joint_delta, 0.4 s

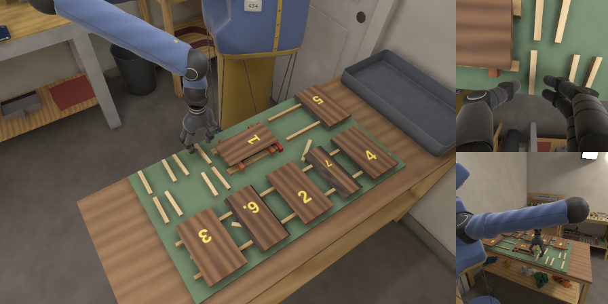R joints 118 53 -129 132 -68 1 -134, 560 -312 73, 0 0 -100, 45 -89 0, 42, tips 0 -33 176, 15 31 178, -15 31 178. Torso joints 706. Base. Camera 1326 -326 1032, -59 9 -80, 14 99 1

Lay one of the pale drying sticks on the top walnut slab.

R449506522491496468492487t500507500i500493500m500492500 B500500500
